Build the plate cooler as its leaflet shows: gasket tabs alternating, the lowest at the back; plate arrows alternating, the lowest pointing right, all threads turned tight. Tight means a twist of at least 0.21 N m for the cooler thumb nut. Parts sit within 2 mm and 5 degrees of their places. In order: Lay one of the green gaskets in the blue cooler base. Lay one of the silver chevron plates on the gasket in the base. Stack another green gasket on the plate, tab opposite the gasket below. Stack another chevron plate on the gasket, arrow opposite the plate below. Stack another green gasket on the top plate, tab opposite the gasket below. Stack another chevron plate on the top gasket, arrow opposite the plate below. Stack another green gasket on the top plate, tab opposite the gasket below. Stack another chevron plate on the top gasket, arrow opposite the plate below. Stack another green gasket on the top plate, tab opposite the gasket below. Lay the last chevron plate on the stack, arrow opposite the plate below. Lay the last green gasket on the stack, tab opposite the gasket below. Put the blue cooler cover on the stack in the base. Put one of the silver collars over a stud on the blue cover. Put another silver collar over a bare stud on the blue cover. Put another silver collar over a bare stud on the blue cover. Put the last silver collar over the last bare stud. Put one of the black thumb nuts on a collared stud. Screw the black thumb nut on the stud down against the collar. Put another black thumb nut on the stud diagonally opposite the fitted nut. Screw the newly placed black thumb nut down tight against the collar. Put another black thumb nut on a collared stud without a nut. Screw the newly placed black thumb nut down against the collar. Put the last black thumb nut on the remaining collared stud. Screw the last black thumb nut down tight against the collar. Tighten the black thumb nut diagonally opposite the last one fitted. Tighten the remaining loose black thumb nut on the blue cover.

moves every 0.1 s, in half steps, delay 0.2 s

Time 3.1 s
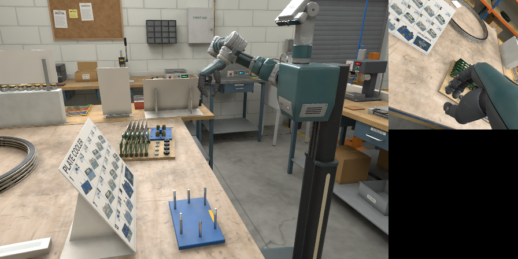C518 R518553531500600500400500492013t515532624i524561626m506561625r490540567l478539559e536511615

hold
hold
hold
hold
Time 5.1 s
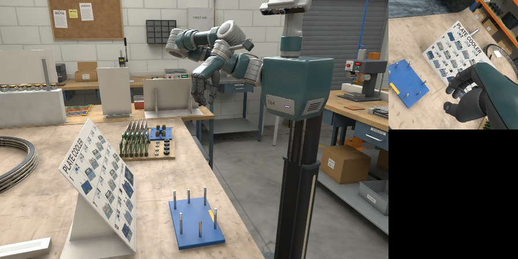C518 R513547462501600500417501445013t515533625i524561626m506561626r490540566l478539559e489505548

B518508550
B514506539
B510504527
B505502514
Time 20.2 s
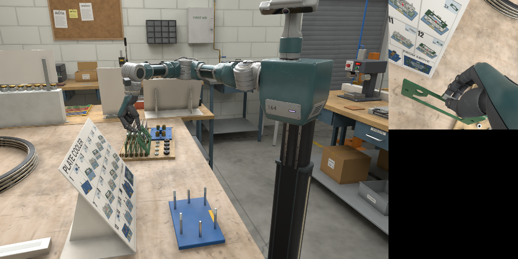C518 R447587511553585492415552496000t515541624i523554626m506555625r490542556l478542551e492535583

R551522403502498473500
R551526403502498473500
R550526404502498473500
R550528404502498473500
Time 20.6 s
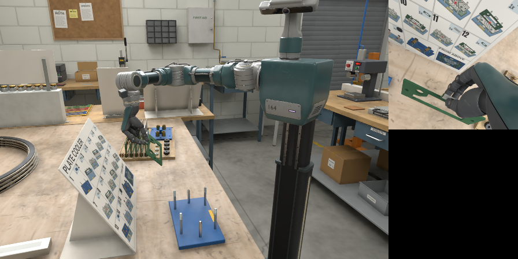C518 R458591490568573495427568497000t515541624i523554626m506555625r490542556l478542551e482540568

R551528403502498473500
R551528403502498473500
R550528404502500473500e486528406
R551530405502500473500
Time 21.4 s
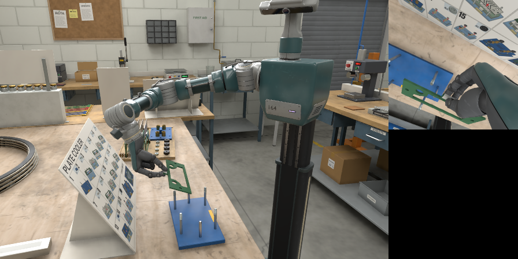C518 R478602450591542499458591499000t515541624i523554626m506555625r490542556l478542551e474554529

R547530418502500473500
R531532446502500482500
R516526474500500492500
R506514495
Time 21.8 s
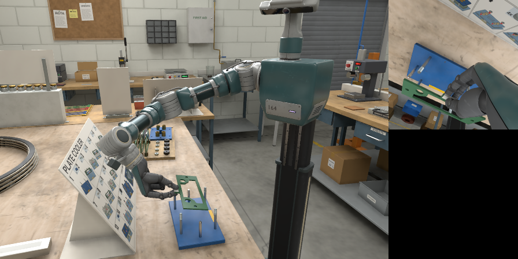C518 R488608431598522501478598501000t515541624i523554626m506555625r490542556l478542551e479562508

hold
R504500502
hold
hold
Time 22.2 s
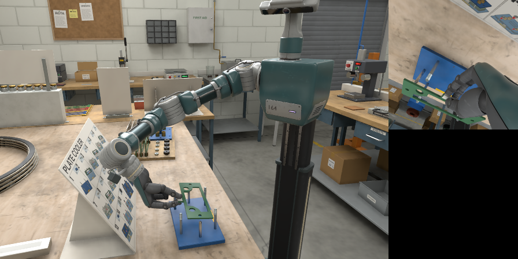C518 R490612428598518501482598501000t515541624i523554626m506555625r490542556l478542551e481564503

hold
hold
R503498503
hold
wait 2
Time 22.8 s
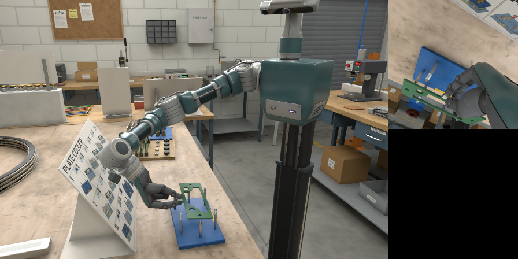C518 R490612428598518501482598501000t515541624i523554626m506555625r490542556l478542551e481564503

R501508504501494501500
R500516506501490501500
R501512504
R503504503500498503500
hold
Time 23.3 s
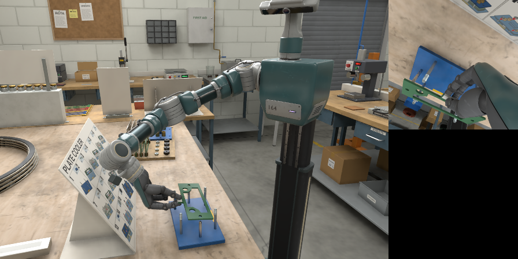C518 R489614429598518504482598501000t515541624i523554626m506555625r490542556l478542551e481564501

R503498500
hold
hold
R504502499500500497500
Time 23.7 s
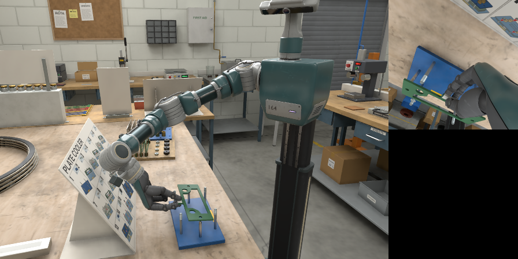C518 R489614429598519505481598500000t515541624i523554626m506555625r490542556l478542551e481564501

R504506499500502497500
R504508499
R504506499
R504506499
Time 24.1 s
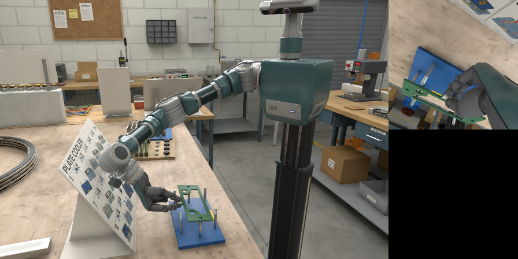C518 R489615429598518505482598501000t515541624i523554626m506555625r490542556l478542551e482565501

R503506500499500501500
R503506500500500503500
R503506503500500503500
R504510502500500503500e500496497
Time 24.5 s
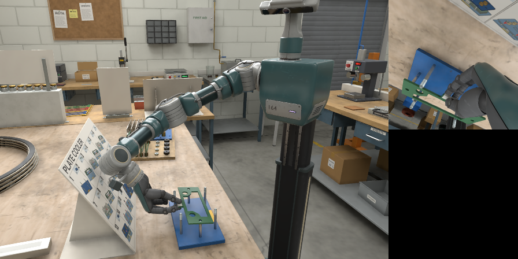C518 R489617429598518504482598500000t515541624i523554626m506555625r490542556l478542551e482566500

R504514502498500504500
R503516500498500507500
R504518502
R504518502500500506500
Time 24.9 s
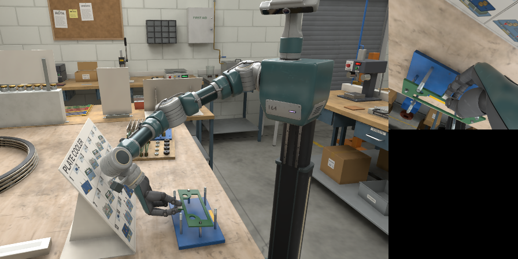C518 R489619429598520504480598500000t515541624i523554626m506555625r490542556l478542551e482565501

R503516500500500506500
R503508500498500504500
hold
hold
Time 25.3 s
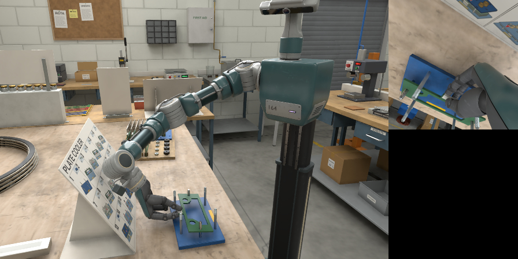C518 R489623429597524504476597499000t515541624i523554626m506555625r490542556l478542551e482566501

R503496500t501512496i499492497m500494497r500501500
R500494500t500504499i500497499m500498499
R493494498500500506500t500499500i500501500m500501500r500499500
R482492495498500513500i499502500m500502500r500499500
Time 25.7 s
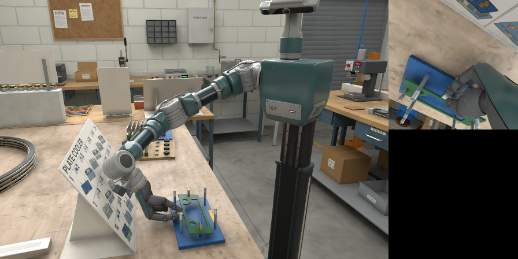C518 R489623429597525504475597499000t515540624i524554626m506554625r490542556l478542551e482566501

R469486493494500522500t500499500i499502500m500502500
R468476492493500528500t500498500i500503500m500502500
R477446496495500527500t500494500i500505500m500505500r500499502l500499501
R489412497497500520500m500504500r500499506l500500503
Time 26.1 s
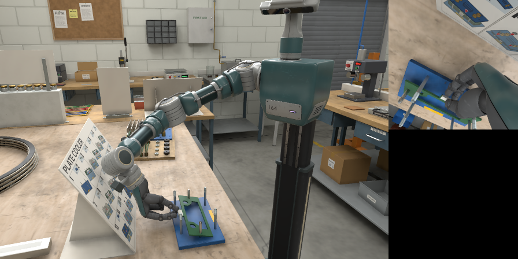C518 R485622428594533504467594497002t515539625i523556626m506556626r490542556l478542551e481564502

R497392500497500511500l500499504
R501386501498498504500l501497504e485446511
R503386500r500500502l501498505e489444502
R503384500r500500502
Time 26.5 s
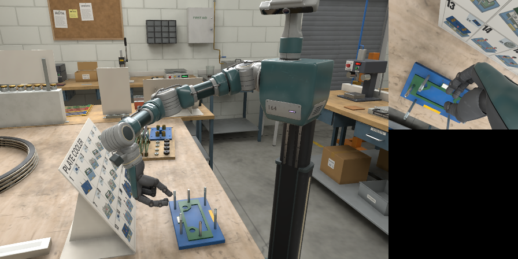C518 R481607427589546503454589494012t515534625i523561626m506561626r491541561l478541554e477556506

R504384502500500500500
R504384502r499500502l500500502
R504386502r499500502
R506394500r500500502
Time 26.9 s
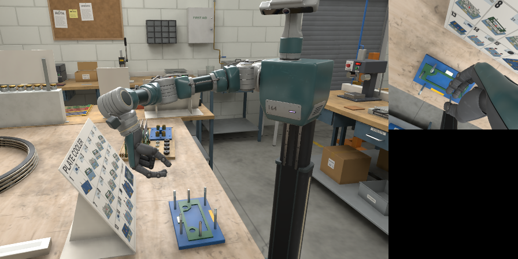C518 R481584427588547503453588494013t515533625i523561626m506561626r491541564l479539558e475545507

R506430500
hold
hold
hold
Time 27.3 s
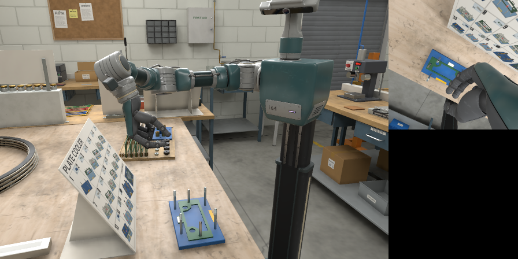C518 R481563427588547502453588494013t515533625i523561626m506561626r490541566l478539560e475536505

hold
hold
R499496501499498501500
R477488511496500507500e497486508
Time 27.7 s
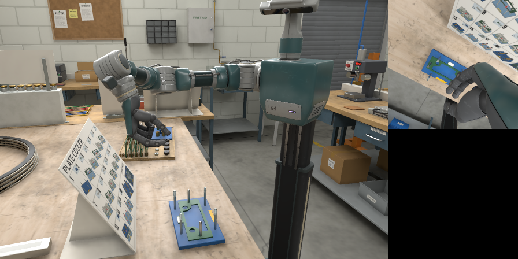C518 R481563427588547502453588494013t515533625i523561626m506561626r490541566l478539560e475536505

R437474529487502518500e492476532
R389456554478504529500e488466558
R352438584472504540500e489464579
R328420617470504550500e491456596
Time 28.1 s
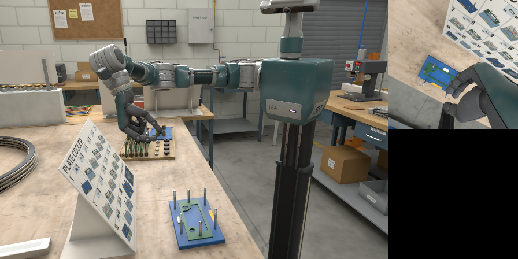C518 R472560431584554499446584488013t515533625i523561626m506561626r490541566l478539560e474534508

R320410650474502557500e499458608
R326406680481504562500e505466611
R345412697488504560500e513474611
R373424701495506554500e519480605
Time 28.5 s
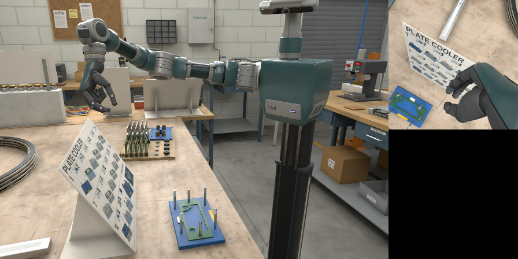C518 R435545456561578485421557476013t515533625i523561626m506561626r490541566l478539560e472525528

R405440682500506544500
R437458644503504533500
R466476589505502520500
R487490539504502510500
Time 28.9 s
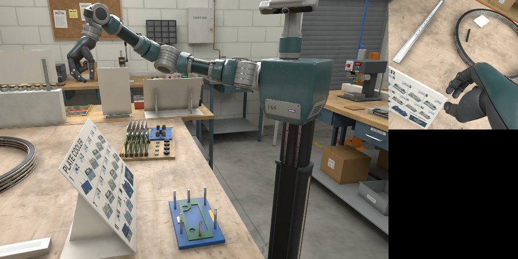C518 R409531495531593480406526477013t515533625i523561626m506561626r490541566l478539560e476521549

hold
hold
R506498500
hold
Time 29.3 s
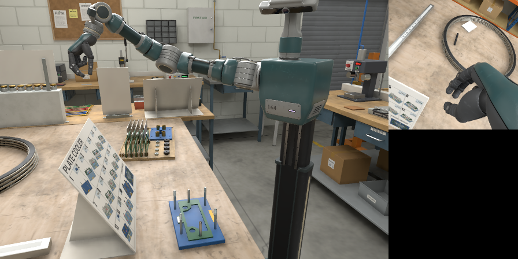C518 R405530503525595482405521478013t515533625i523561626m506561626r490541566l478539560e477521554

hold
hold
R506498500
hold
R506498500
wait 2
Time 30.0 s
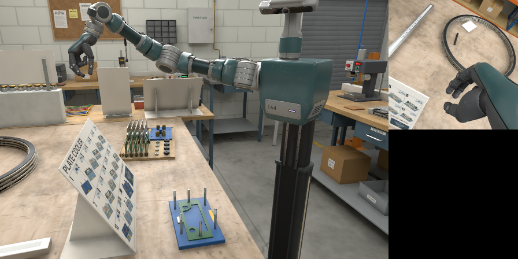C518 R405529504525595482405521478013t515533625i523561626m506561626r490541566l478539560e477521554

R503498503
R496494525500500506500
R482488569504502513500
R469484628506504521500
R463486683510506526500e528504567
R466494732515510530500e541516585
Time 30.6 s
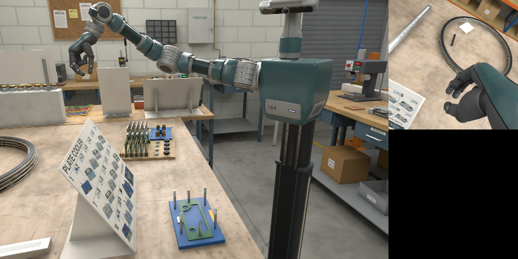C518 R403529510521596483404517479013t515533625i523561626m506561626r490541566l478539560e478521557

R480510763520512530500e547524591
R501532779526512525500
R522554772531510518500
R541570749531510512500
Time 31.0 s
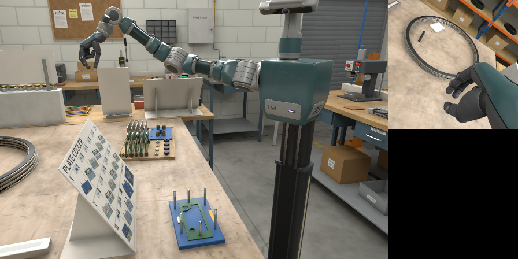C518 R395528555501600492401500485013t515533625i523561626m506561626r490541566l478539560e486525574

R551576710528508507500
R551572663523506501500
R540554605516504499500
R522528550510502499500
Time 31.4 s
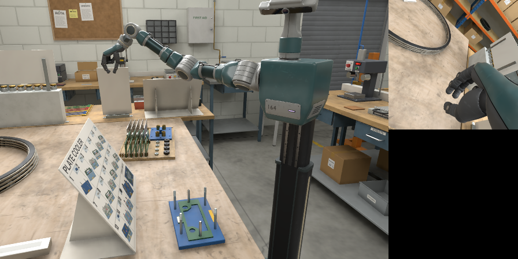C518 R401541607492599512401493491013t515533625i523561626m506561626r490541566l478539560e498535589

R509508513
hold
hold
hold
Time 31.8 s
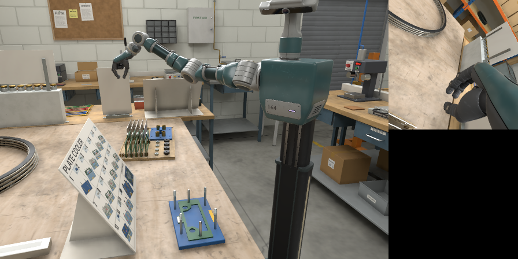C518 R406549623493598519400495492013t515533625i523561626m506561626r490541566l478539560e503538593

hold
hold
R503500494e486506485
R502500493
hold
